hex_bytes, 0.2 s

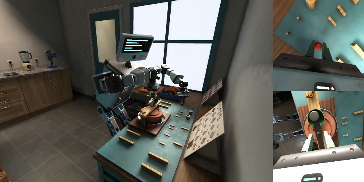R 134 398 933, 13 97 22, 85 0 -53, 36. L 494 585 1186, -1 97 -26, -100 0 4, 23. Base. Camera 651, 0 35 94, 100 -1 0

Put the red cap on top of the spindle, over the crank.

7CA8225EE800800800AC98D88735FD800800800FF7800800800
